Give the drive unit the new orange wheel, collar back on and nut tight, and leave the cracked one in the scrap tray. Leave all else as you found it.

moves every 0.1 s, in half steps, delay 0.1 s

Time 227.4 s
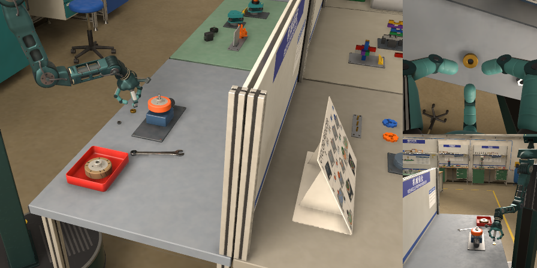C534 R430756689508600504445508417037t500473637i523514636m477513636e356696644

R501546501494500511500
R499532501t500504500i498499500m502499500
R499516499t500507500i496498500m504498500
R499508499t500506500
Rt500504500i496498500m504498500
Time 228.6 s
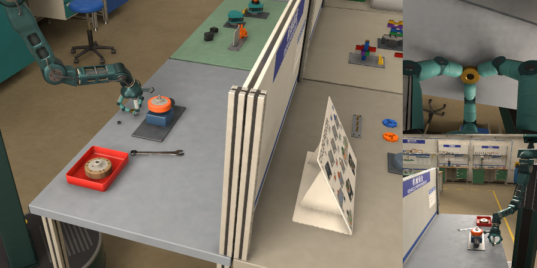C534 R430766689500600500444500417025t500479636i518510636m482510636e362694647

hold
R500494500
R500486500
R500474500
R500466500
R500468500
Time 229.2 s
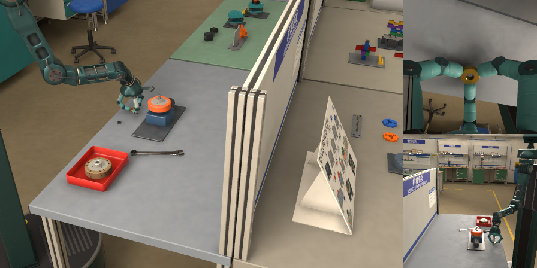C534 R430763689500600500444500417024t500480635i518510636m483510636e362695647

R500474500
R500486500
hold
hold
R510474496
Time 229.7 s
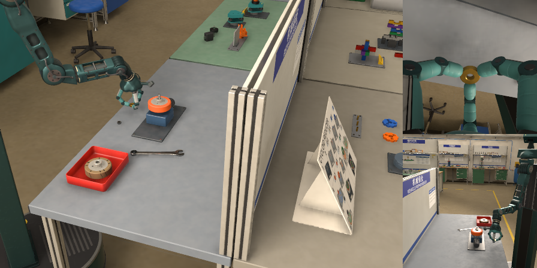C534 R430758689500600500444500417024t500480635i518510636m483510636e361695647

R521448487
R535422479
R542412472500502500500
R549406467
R555412465
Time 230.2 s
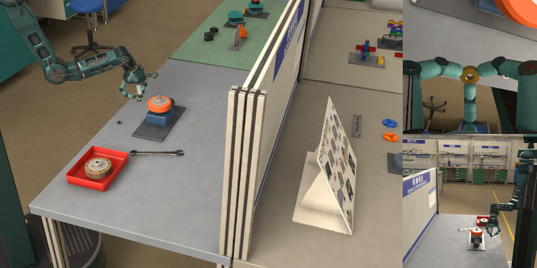C534 R437744685500600501444501417024t500480635i518510636m483510636e365693647

R564418459
R572430453
R581452448
R581476448499498501500
R559506460
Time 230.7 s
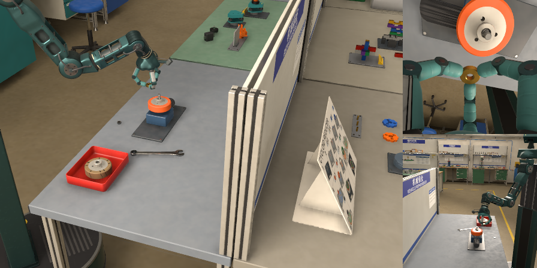C534 R454724674500600501444501417024t500480635i518510636m483510636e382686646

R534530477
R513538493
R503532500
R499524501
R499518501
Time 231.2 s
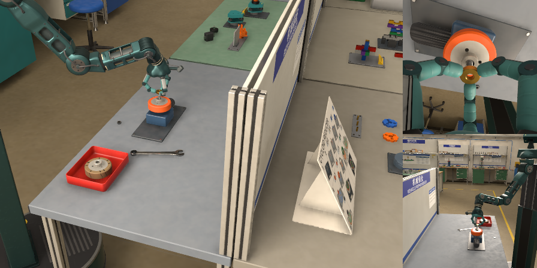C534 R463730668499600500444500417024t500480635i518510636m483510636e389682644

hold
R500502500
hold
hold
R499504499
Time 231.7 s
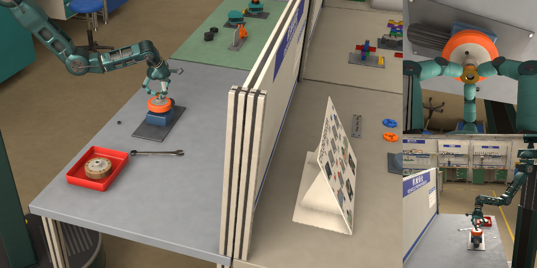C534 R463732668500600500444500417024t500480635i518510636m483510636e388683644

R500508500
R500514500
R500516500
R500516500
R500512500
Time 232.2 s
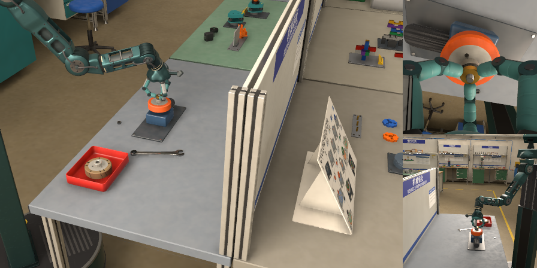C534 R463735668500600500444500417024t500480635i518510636m483510636e388683644

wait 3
Rt500502500i497498499m503498499
Rt500501500i499499500m501499500
Rt500499500i501500500m499500500
Rt500498500i501501500m499501500
Rt500498500i502501500m498501500
Rt500497500i502501500m498501500
hold
